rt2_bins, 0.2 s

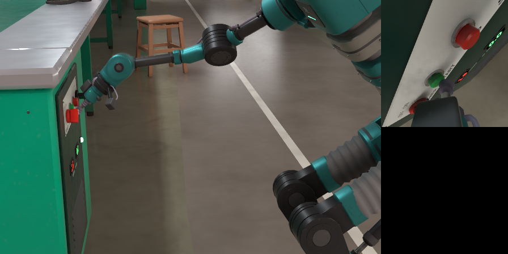R 713 -324 586, 72 -1 -70, -51 -68 -52, 40. Camera 505 1368 1045, -7 -95 -29, -100 7 -2

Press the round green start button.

0 130 128 128 128 128 128 0
